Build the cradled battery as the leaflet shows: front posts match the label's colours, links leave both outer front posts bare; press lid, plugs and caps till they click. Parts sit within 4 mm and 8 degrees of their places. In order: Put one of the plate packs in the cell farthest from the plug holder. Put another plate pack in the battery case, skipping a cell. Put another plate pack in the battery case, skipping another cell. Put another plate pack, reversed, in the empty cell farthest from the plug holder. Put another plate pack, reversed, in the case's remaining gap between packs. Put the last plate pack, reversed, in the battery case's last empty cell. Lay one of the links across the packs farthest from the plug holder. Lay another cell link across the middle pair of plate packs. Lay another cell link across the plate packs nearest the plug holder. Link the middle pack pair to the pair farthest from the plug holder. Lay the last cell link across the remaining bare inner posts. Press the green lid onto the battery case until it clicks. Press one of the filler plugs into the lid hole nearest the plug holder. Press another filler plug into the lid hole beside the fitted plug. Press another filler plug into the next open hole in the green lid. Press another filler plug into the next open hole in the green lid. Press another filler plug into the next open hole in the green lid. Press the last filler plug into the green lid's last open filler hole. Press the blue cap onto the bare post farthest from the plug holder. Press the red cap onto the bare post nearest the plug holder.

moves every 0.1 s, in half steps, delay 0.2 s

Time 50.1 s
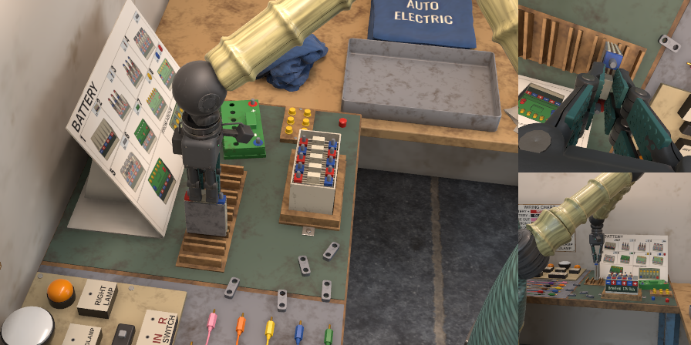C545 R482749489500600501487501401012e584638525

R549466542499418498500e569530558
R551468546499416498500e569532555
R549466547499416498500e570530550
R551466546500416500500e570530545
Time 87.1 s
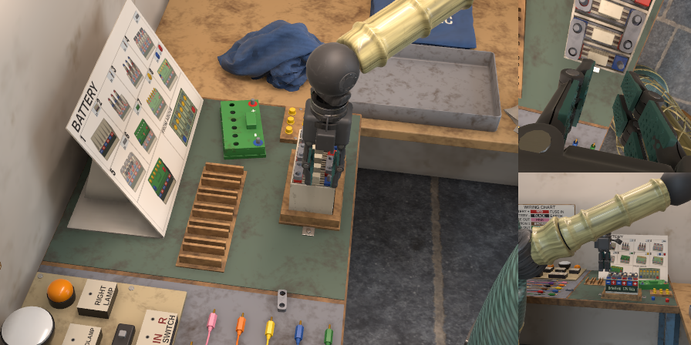C545 R533750496500600501599500486034e632659555

R465534406498496501500e399484473
R466534407498496501500e398488468
R465534409498496501500e398492464
R466534410498496501500e398498461
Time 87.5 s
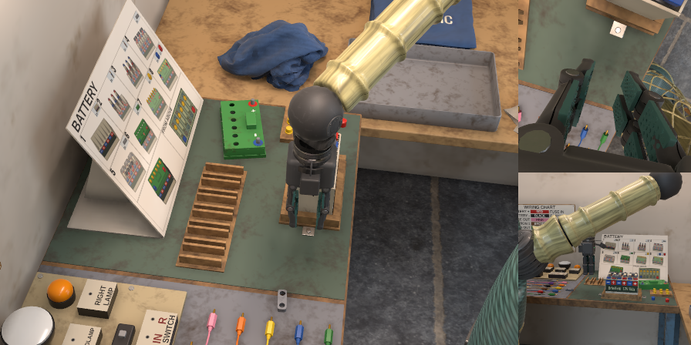C545 R526756478500600501599500489034e615655550

R469534415498496501500e407498460
R473534425498496501500e416504462
R480532446e438510474
R488530470498498501500
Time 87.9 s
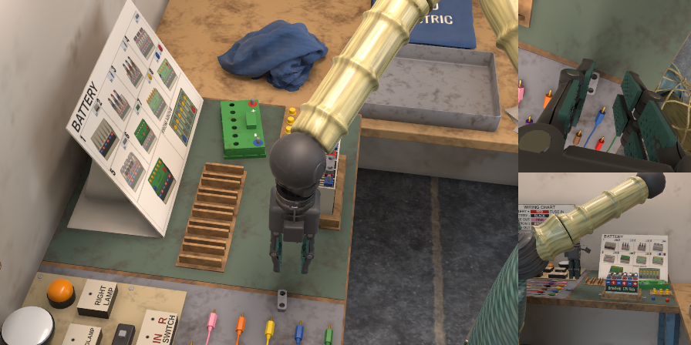C545 R518764458500600501600500493034e588654540

R495528489
R499522498
R500514500
hold
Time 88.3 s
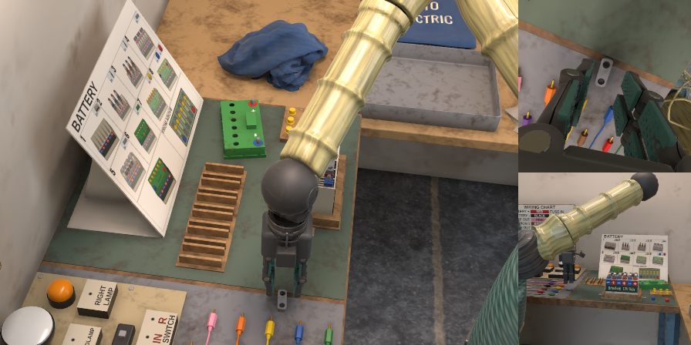C545 R517770454500600500600500494034e582656537

hold
hold
hold
R499510498500500500488
R499522498
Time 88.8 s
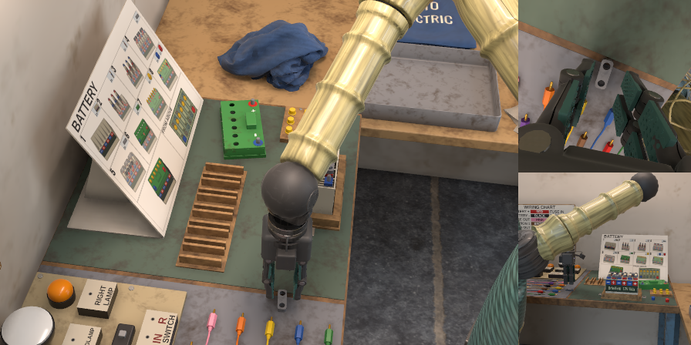C545 R517771454500600500600500494034e582656538

R500534500e486518500
R498538501500502500500e484524501
R500534500e484522501
R499522498e488512500
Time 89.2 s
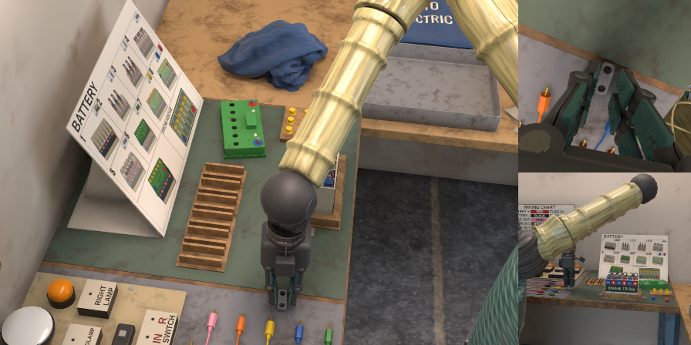C545 R517778454500600500600500493022e579660537

R499510498e494504499
Re500502500
hold
R500500500500500500478
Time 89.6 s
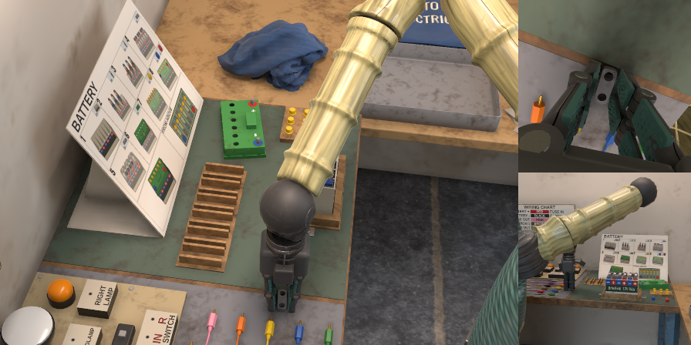C545 R516781454500600500600500493022e577662537

hold
hold
hold
hold
hold
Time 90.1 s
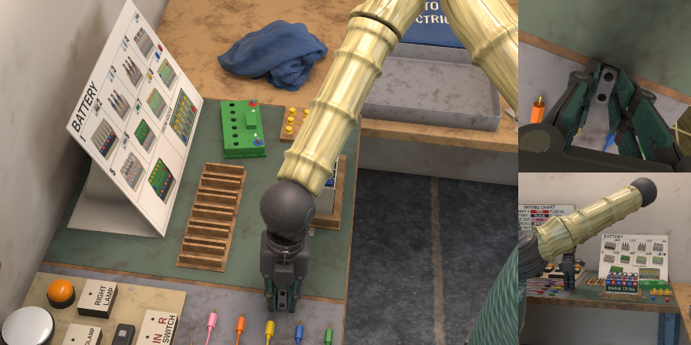C545 R516781454500600500600500493022e577662538

R502496499
R502484499
R501470502
R503458512
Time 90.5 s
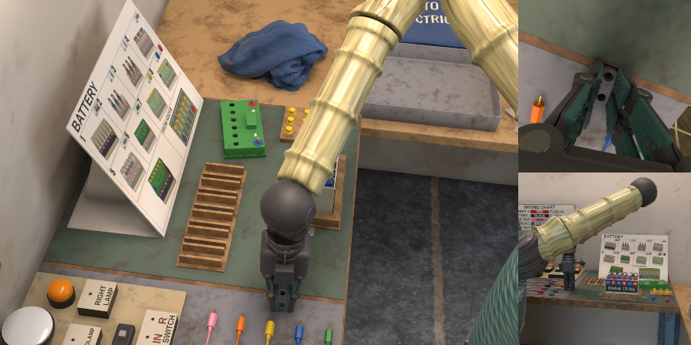C545 R517780454500600500600500493016e578662538

R507452526e545482518
R519448552500502500500e572486534
R527448575e594488542
R529448586500504500500e603494541
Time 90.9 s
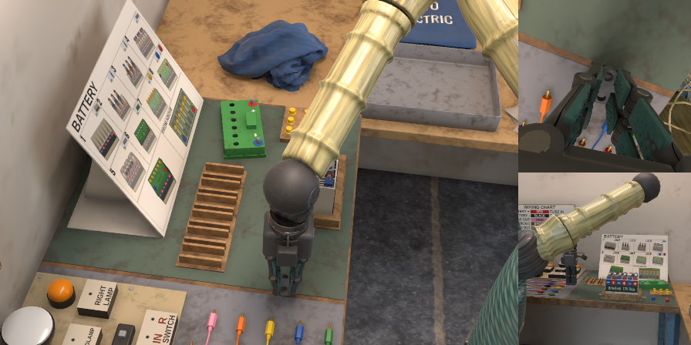C545 R518771458500600500600500493016e584657539

R528448587e605496537
R528450587502502499500e603498534
R529450589502502499500e601504530
R532452589502504499500e600508526
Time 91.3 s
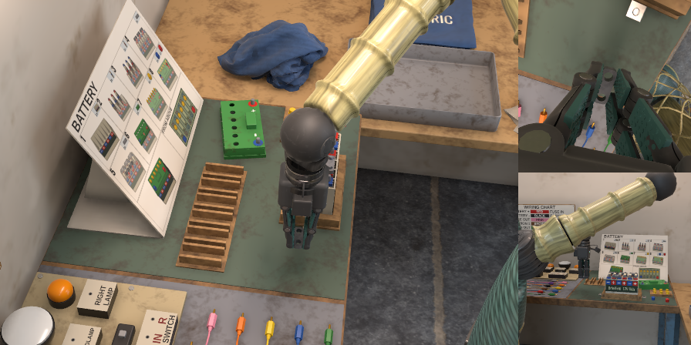C545 R524760476499600499600501491016e606656548

R530458590502504499500e598512522
R530464595502504499500e594520520
R531472596e587524517
R533478598502504499500e586528516
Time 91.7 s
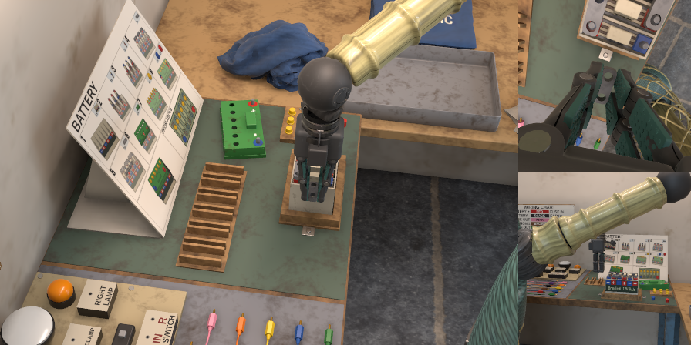C545 R531750496499600500599501488016e629658554

R533482598502504499500e580532513
R530488590e569532510
R525492579502502499500e554526506
R517504556e534520504
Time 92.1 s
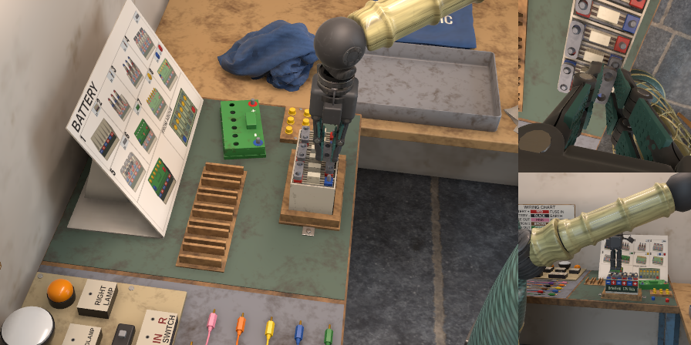C545 R539746517499600500599501486016e648665558

R510514534502502499500
R503520515
R499520503
R499514498
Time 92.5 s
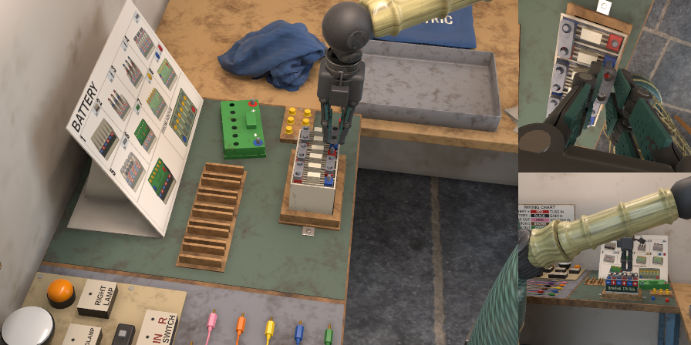C545 R543747528500600500599500485016e657670559

hold
hold
hold
hold
R500504500500504500500
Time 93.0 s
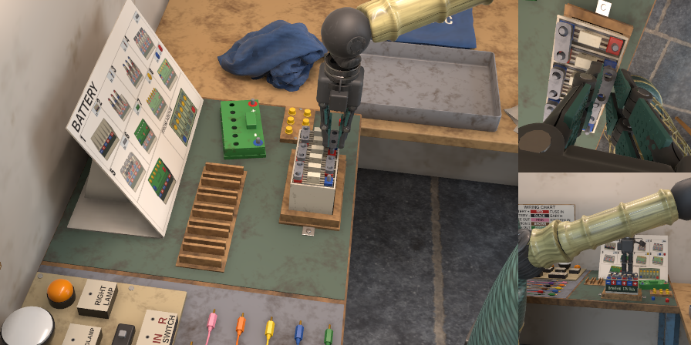C545 R543750528500600500599500485016e657670559

R500508500500508500500
R502510499500508500500
R501510497
R499510498
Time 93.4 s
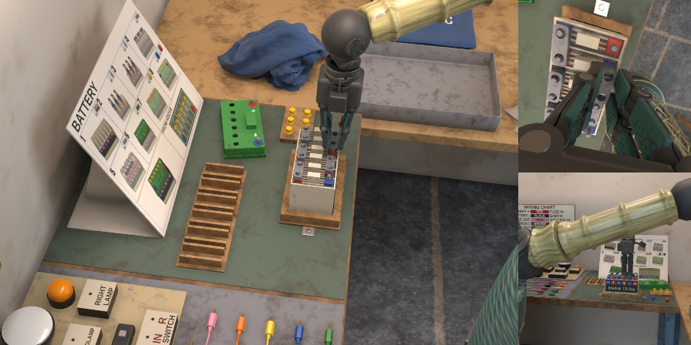C545 R543751528500600500598500481016e657671559

R499508498
hold
hold
R500500500
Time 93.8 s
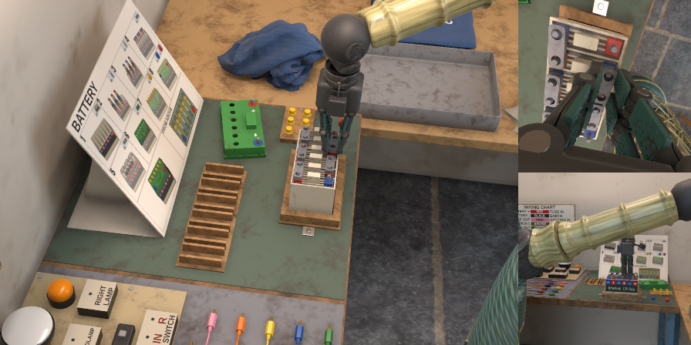C545 R543753528500600500598500480016e656671559

hold
R499500498500500500510
R499498498500500500504
hold
hold
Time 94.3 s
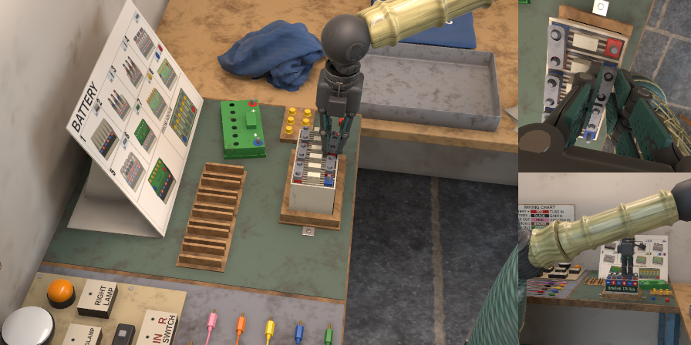C545 R543753528500600500598500480019e657671559

hold
R502486499
R500472500500500500530
R492466505500498500500
R481472515502496499500e487494499
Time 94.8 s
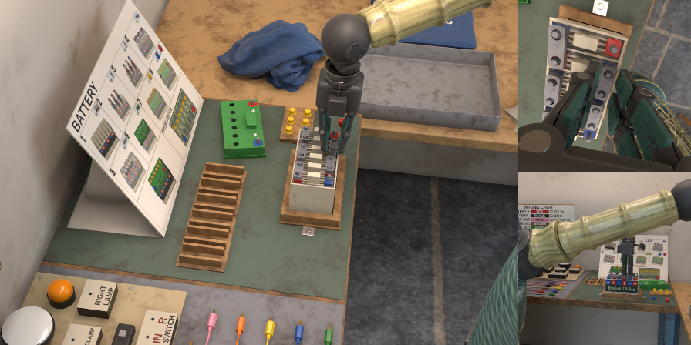C545 R543752528500600500598500480020e657671559

R462486534501492497500
R443500556499490498500
R431508566500488500500
R428514568501486502500e440504503
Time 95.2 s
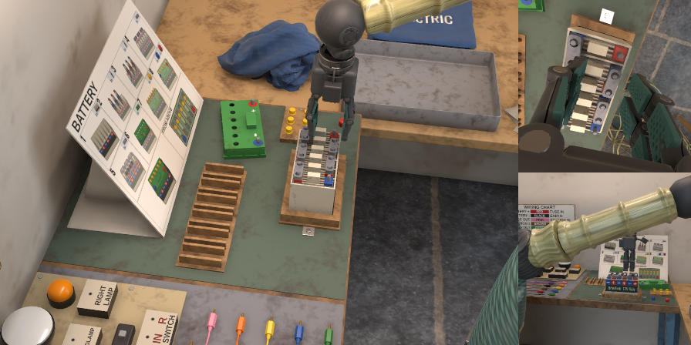C545 R539746532500600500599500483050e654669559

R426516569501484502500e438510504
R427520571501486502500e433506500
R429524570501486502500e433510500
R429526567501486502500e433516500
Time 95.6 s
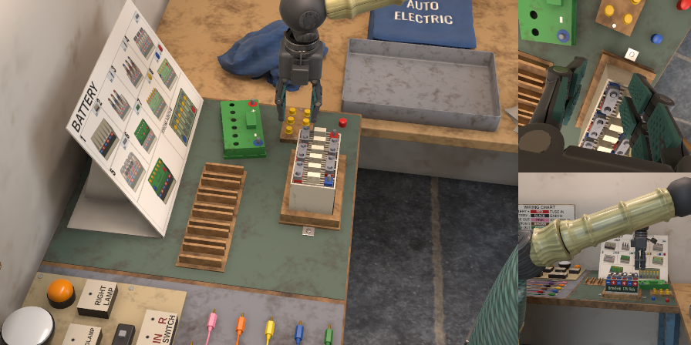C545 R524749547501600499600499494050e641669559

R435528561501488502500e437518498
R442530554501488502500e443516496
R460530538503492501500e458516498
R476526522504496502500
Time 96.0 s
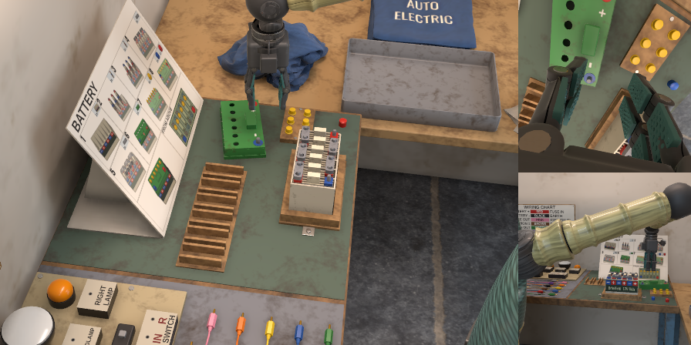C545 R509755562501600499600499503050e626672559

R491526508
R497522502
R499514498
R499504498500500500500
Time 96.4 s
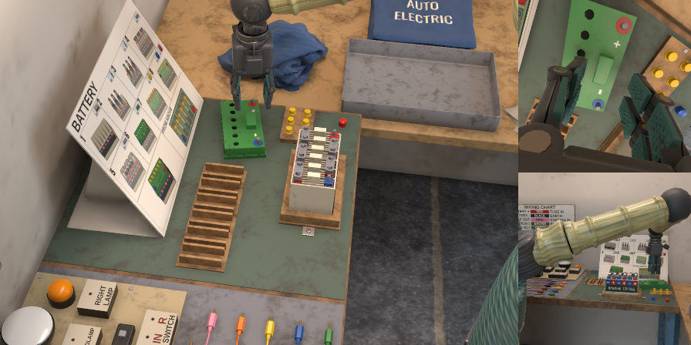C545 R503761568500600500600500507050e620675559

hold
hold
hold
R500514500500500500482
R500528500
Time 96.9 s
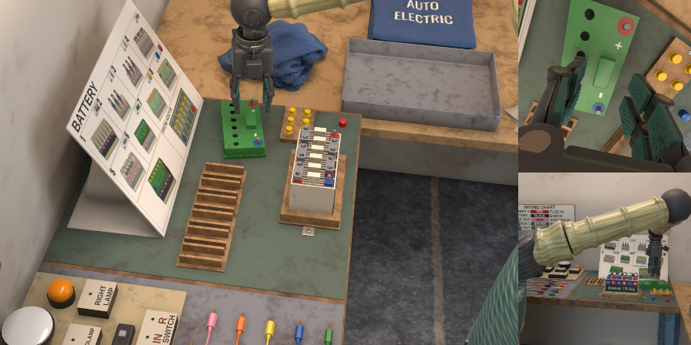C545 R503763568500600500600500508050e619675559

R497540499
R497542499e493520504
R500536500e496520505
R502526499
